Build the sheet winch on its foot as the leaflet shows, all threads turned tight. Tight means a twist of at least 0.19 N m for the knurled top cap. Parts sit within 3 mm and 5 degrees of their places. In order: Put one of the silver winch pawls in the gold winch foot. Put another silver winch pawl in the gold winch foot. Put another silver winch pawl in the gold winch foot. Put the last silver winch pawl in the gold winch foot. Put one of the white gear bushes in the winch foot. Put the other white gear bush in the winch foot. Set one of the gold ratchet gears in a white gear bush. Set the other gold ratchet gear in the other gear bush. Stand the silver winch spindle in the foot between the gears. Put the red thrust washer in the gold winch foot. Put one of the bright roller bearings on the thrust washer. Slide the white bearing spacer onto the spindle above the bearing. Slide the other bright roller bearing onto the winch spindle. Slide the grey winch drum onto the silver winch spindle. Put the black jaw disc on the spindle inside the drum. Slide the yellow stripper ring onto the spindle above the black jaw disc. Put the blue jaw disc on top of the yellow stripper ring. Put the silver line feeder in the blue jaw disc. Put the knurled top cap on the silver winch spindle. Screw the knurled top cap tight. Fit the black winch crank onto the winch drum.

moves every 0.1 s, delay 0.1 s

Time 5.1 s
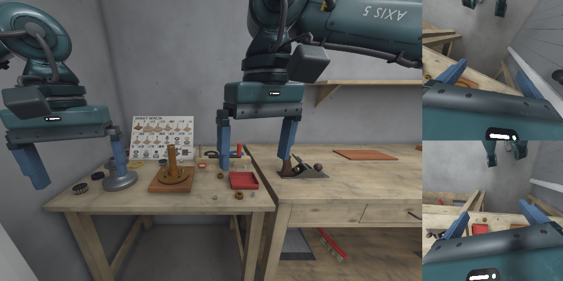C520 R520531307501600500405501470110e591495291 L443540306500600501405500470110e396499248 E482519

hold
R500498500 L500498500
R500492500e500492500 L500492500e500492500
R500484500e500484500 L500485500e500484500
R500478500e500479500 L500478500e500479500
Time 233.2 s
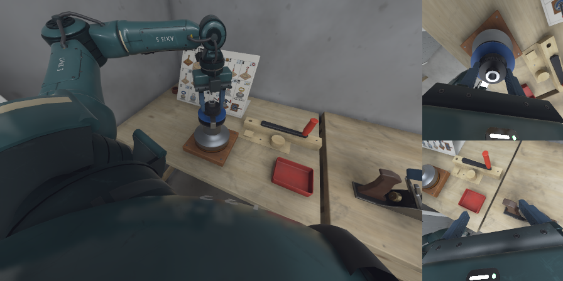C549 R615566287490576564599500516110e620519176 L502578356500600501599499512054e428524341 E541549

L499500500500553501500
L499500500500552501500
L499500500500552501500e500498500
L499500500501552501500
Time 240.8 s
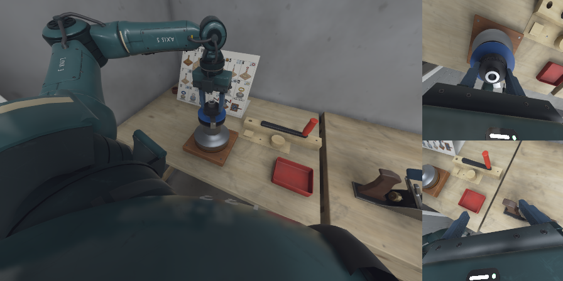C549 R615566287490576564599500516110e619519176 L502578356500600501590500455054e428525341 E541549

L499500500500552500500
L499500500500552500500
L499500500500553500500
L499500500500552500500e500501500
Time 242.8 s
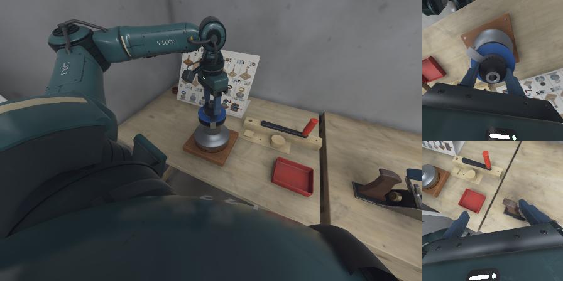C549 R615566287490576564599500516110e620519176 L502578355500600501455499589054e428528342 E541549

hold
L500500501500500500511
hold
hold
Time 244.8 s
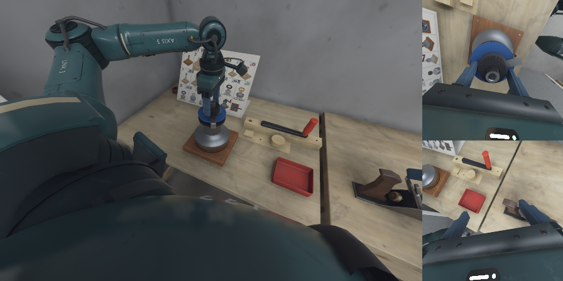C549 R615566287490576564599500516110e620519176 L501578356500600501469501405065e428527341 E541549

L500500500500448500500
L500500500500448500500
L500500500500447500500
L500500500500447500500e499497499
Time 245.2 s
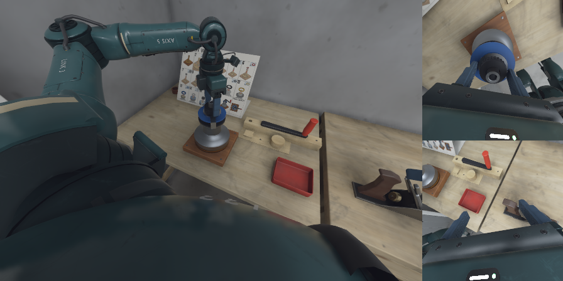C549 R615566287490576564599500516110e620519176 L502578356500600501545501411065e428526341 E541549

L500500500500449500500
L500500500500449500500
L500500500500448500500
L500500500500447500500e499496499
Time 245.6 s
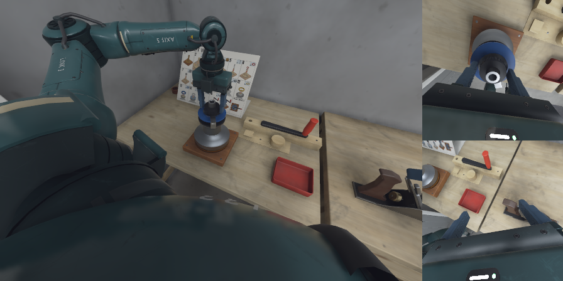C549 R615566287490576564599500516110e619519176 L502578356500600501597500478065e428525341 E541549

L500500500500448500500
L500500500500448500500
L500500500500448500500
L500500500500448500500
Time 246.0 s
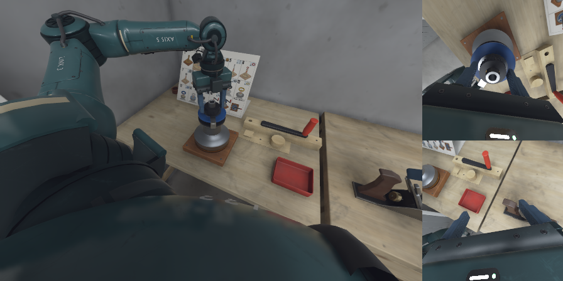C549 R615566287490576564599500516110e619519176 L501578356500600501585499553065e428524341 E541549

L500500500500448500500e499496499
L500500500500451500500
L500500500500469500500
L500500500500489500500
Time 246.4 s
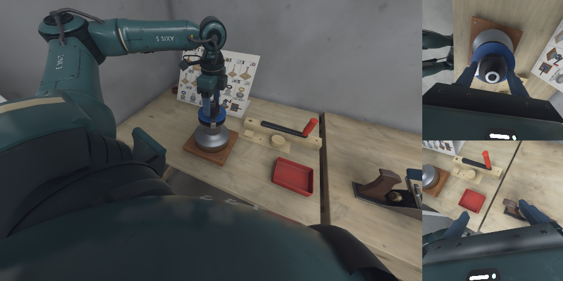C549 R615566287490576564599500516110e619519176 L502578356500600501536499593065e428523341 E541549

L500500500
L500500500500500500460
L500500500500500500460
L500500500500500500460
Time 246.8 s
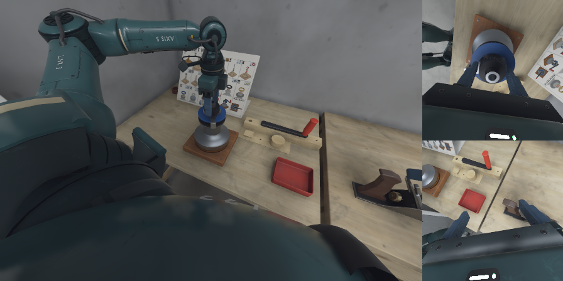C549 R615566287490576564599500516110e620519176 L502578356500600501534499594057e428523341 E541549

L500500500500500500460
L500500500500504500490
L500500500500523500490
L500500500500543500490
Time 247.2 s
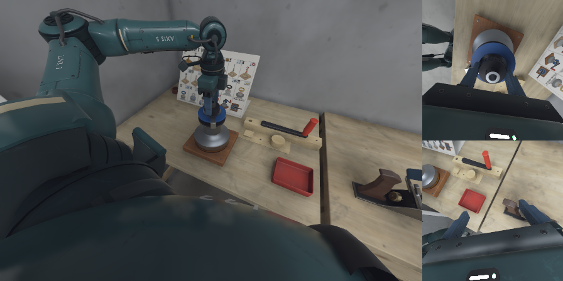C549 R615566287490576564599500516110e620519176 L502578355500600501540499592054e428523341 E541549

L500500500500552500500
L500500500500554500500e500500500
L500500500500554500500
L500500500500554500500
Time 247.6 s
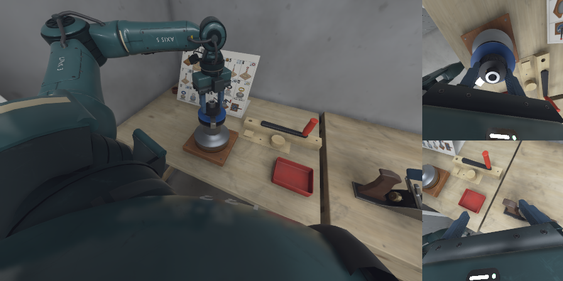C549 R615566287490576564599500516110e619519176 L502578356500600501593500538054e428524341 E541549

L500500500500553500500
L499500500500554500500e501499500
L499500500500554500500
L499500500501554500500
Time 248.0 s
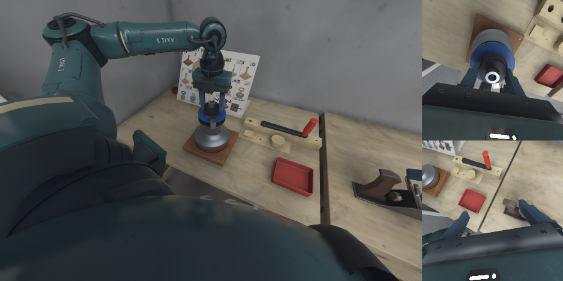C549 R615566287490576564599500516110e619519176 L502578356500600501591500459054e428525341 E541549

L499500500501554500500
L499500500500554500500e501500500
L499500500500554501500
L499500500501554501500
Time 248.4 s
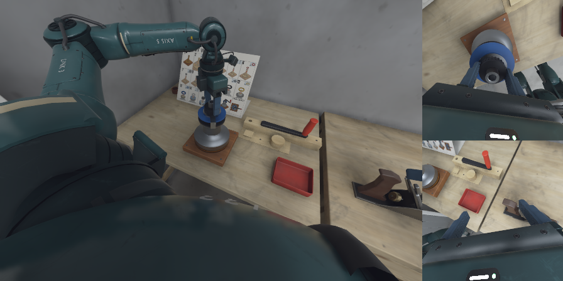C549 R615566287490576564599500516110e619519176 L502578355501600501524501403054e428526341 E541549

L499500500501554501500
L499500501501554501500e500499500
L499500501501554500500
L499500501501554500500
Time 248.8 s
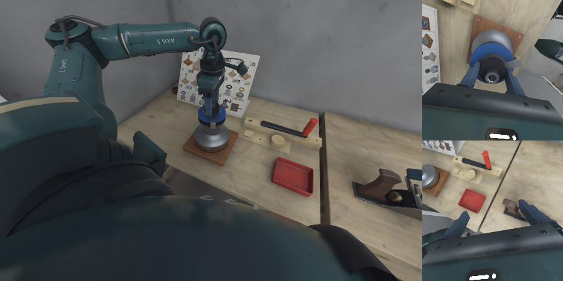C549 R615566287490576564599500516110e619519176 L502578355500600501446501416054e428526341 E541549

L499500501501554500500
L499500501501554500500e501500500
L499500501501554500500
L499500501501553500500
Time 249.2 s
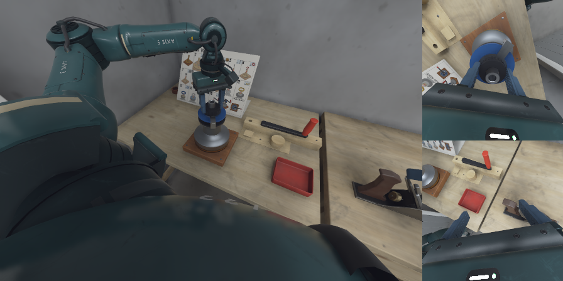C549 R615566287490576564599500516110e619519176 L502578355500600501404500471054e428527341 E541549

L499500501501553500500
L499500501500553500500e501499500
L500500501500546500500
L500500501500537500500
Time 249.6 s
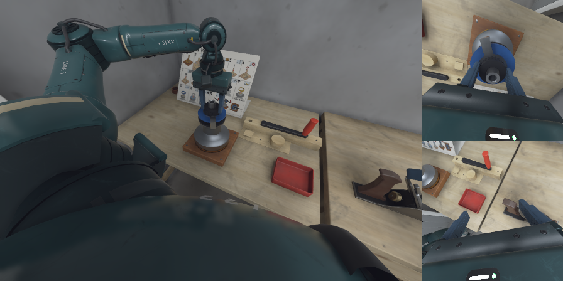C549 R615566287490576564599500516110e619519176 L502579355500600501412500547054e428527342 E541549

L500500501500531500500
L500500501500526500500
L500500501500522500500
L500500501500518500500
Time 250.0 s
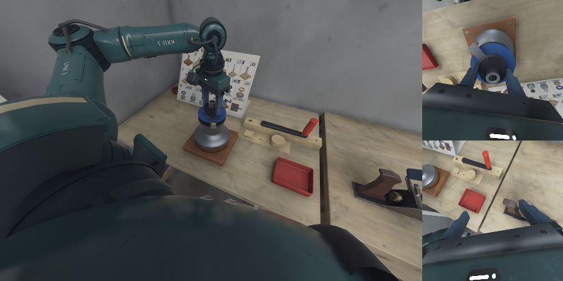C549 R615566287490576564599500516110e619519176 L502579356500600501439499579055e428528342 E541549

L499500500500515500500
L499500500501512500500
L499500501501507500500
hold
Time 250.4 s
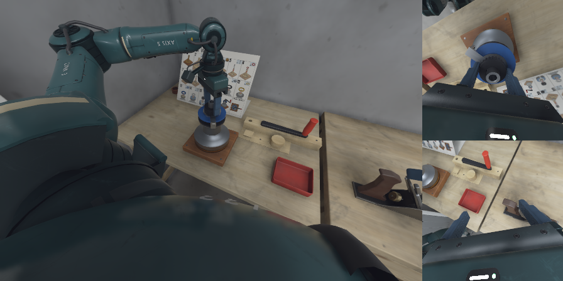C549 R615566287490576564599500516110e619519176 L502579355501600501455499589054e428528342 E541549

hold
L499500501500507500500e499496499
L499500501500511501500
L499500501500508501500
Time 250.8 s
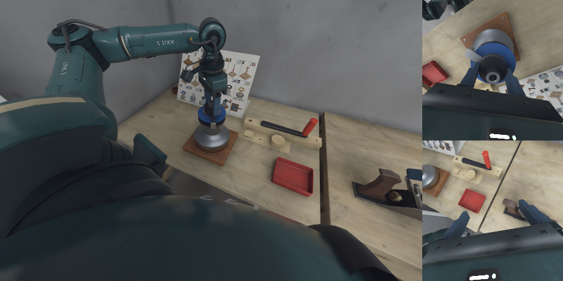C549 R615566287490576564599500516110e619519176 L502579356501600501461499592054e427528342 E541549

hold
hold
L499500501500501500511
hold
hold
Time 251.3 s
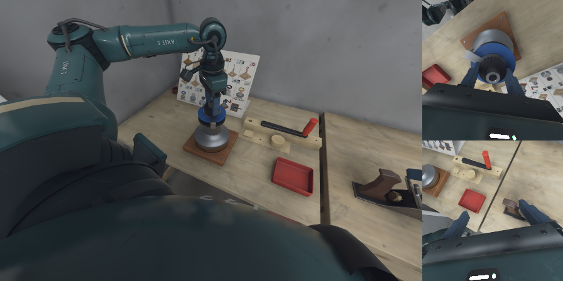C549 R615566287490576564599500516110e619519176 L501579356500600501464499593059e428527341 E541549

hold
L501500499501497500500
L501500499500479500500
L500500500500458500500
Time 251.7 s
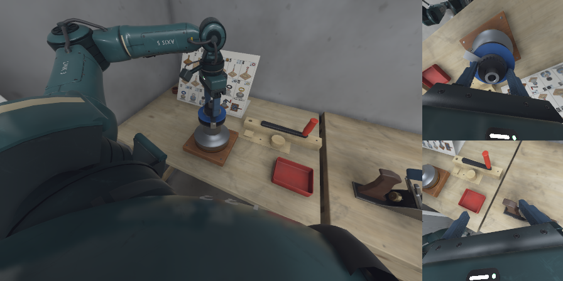C549 R615566287490576564599500516110e619519176 L501579356500600501459499591064e428527342 E541549

L500500500500449500500
L500500500500447500500
L500500500500447500500e498497499
L500500500500447500500
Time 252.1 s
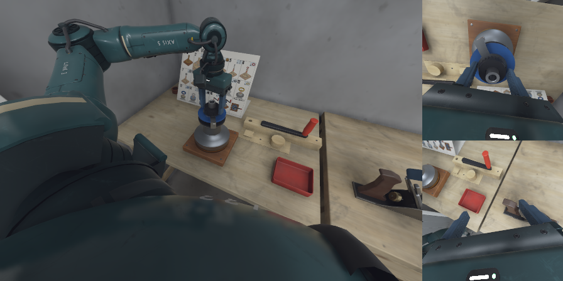C549 R615566287490576564599500516110e619519176 L501579356500600501408499538064e428527342 E541549

L500500500500448499500
L500500500500447499500
L500500500500447500500e501497500
L500500500500450500500
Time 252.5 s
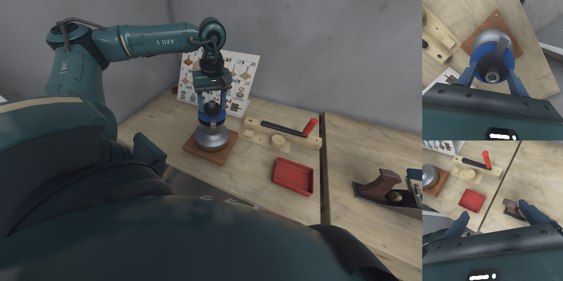C549 R615566287490576564599500516110e620519176 L501578356500600501408501461064e428527341 E541549

L500500500500469500500
L500500500500489500500
hold
hold
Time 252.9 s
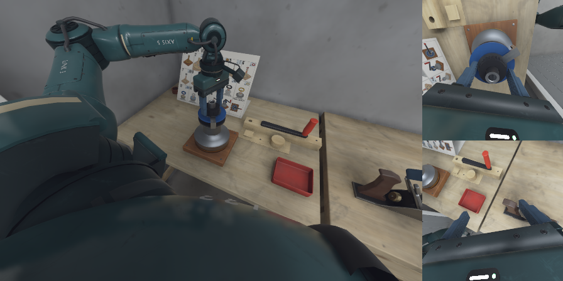C549 R615566287490576564599500516110e620519176 L502579356500600501429501430064e428527341 E541549

R499502510500502500487 L500493500
R497505521499504500474 L499485500
R495509534499507500500 L497477503499499499500
R494511544498510500477 L492474508498496498500
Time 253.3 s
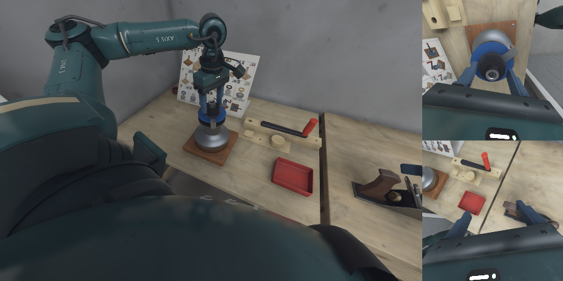C549 R614568293492577564599500511091e621515185 L501574356500600501429501430064e427525341 E541549

R493512549498512500500 L483484517496492495500
R493512551498513500482 L474499525493489493500
R493512552498514500500 L471507527493487492500
R493512552498514500483 L474509526493487491500
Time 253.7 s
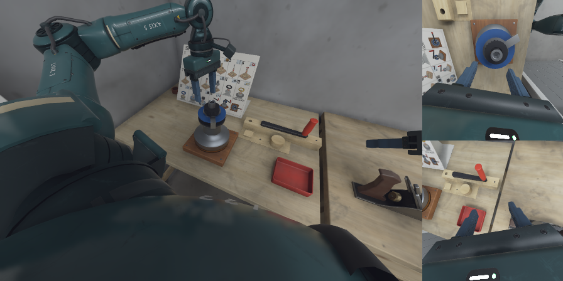C549 R611573314503579562600501494059e618509211 L493569364509599494439501421064e419529337 E541549

R493512551499514500500e478495561 L476509526494487491500
R493512551499514500500e474500559 L476509526495487491500
R494512551498514500500 L476509526495487491500
R494513551498514500500 L475509527496487490500
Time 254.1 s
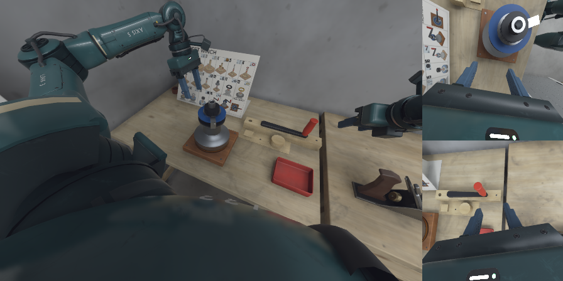C549 R608579336515580557596500474046e607510237 L482573375524596489456500410064e412534333 E541549

R493514549499513500500 L475509527497488490500
R494515543499511500500 L476508525497489492500
R496516529500507500500 L482506520498491494500
R498515516500504500500 L488504514499494496500
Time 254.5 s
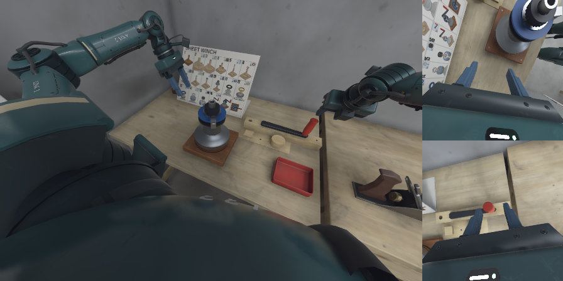C549 R605585356524582552591500458046e595520255 L471577386538592489472500404064e409536330 E541549

R501509506 L494502507
R501503501
L500500500500500500500
hold
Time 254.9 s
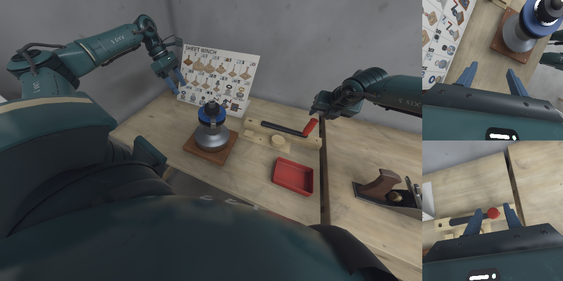C549 R604588358525582551590500456046e594522257 L469578389541591490475500403064e409536330 E541549

R500501500
R500506501
R499513501
R499520501
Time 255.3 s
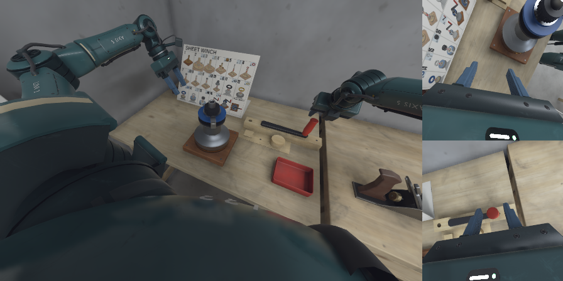C549 R604590358526582551590500456046e594522257 L469578389541591490475500403064e409536330 E541549

R499524502
R499527501
R499524501
R500519500
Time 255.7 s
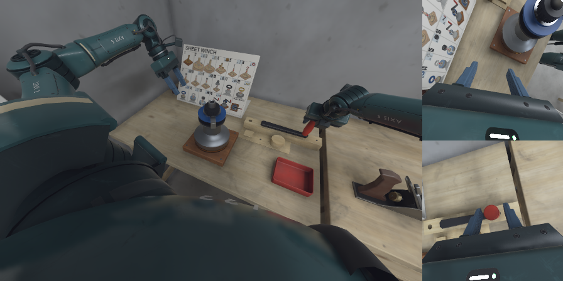C549 R604602359525582551590500456046e592530260 L469578389541591490475500403064e409536330 E541549

R500513500
R500506500
hold
hold
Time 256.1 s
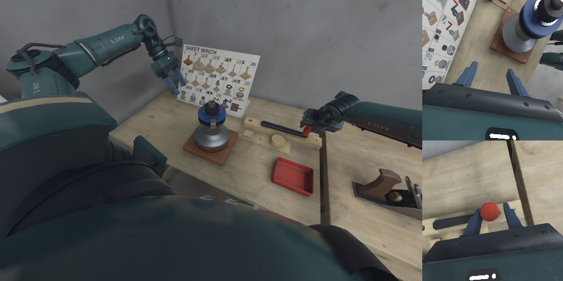C549 R604605359525582551590500456046e592532260 L469578389541591490475500403064e409536330 E541549

R500500500500500500460
R500500500500500500460
R500500500500500500460
R500500500500500500466
hold
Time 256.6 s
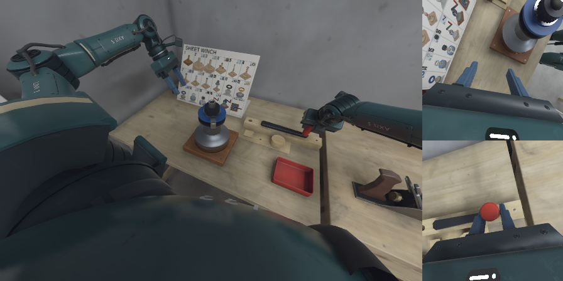C549 R604605359525582551590500456029e592532260 L469578389541591490475500403064e409536330 E541549

hold
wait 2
R500492500
R500484500
R500478500
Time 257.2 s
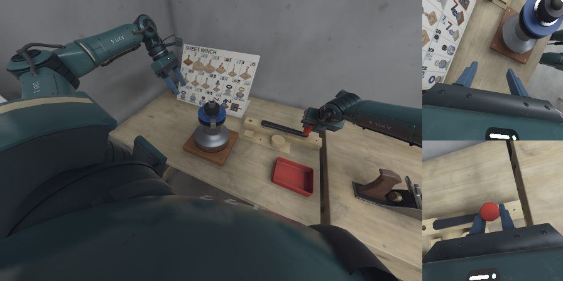C549 R604603359526582551590500456029e592531260 L469578389541591490475500403064e409536330 E541549

R498476499
R492473497
R483469494
R473466490
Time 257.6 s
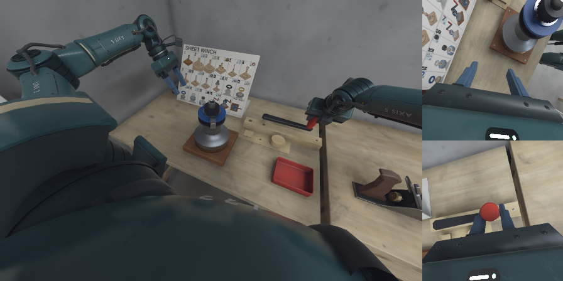C549 R601592358526582551590500456029e593524258 L469578389541591490475500403064e409536330 E541549

R465465487
R462466486
R460466486
R461467486
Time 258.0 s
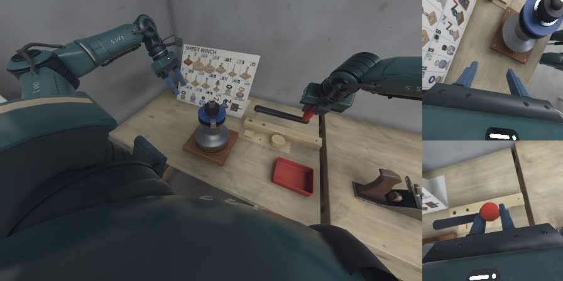C549 R587577353526582552590500456029e591510255 L469578389541591490475500403064e409536330 E541549

R461467486
R461467486
R461466486
R461466486
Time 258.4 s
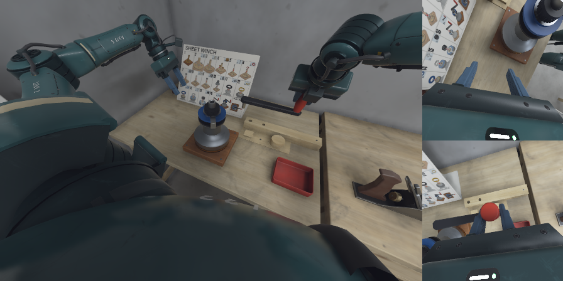C549 R570563346526582552590500456029e586499251 L469578389541591490475500403064e409536330 E541549

R461467486
R461467486
R461469485
R462480486
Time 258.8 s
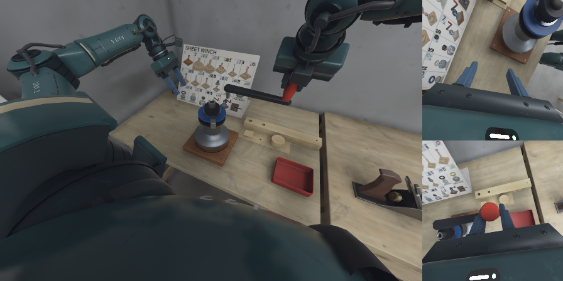C549 R553548340526582551590500456029e579489249 L469578389541591490475500403064e409536330 E541549

R465494487500501500500
R478507492e485494502
R492514498
R499511500
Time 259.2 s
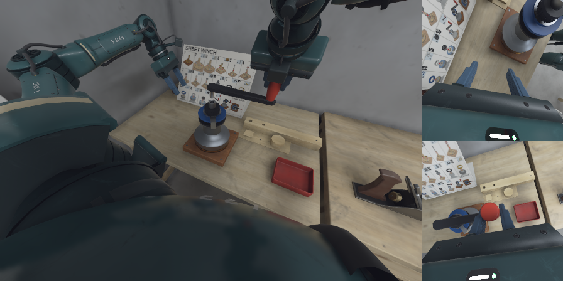C549 R541548336527582551589499455029e571485249 L469578389541591490475500403064e409536330 E541549

hold
hold
hold
R502502503500499501500
R502504506499499501500
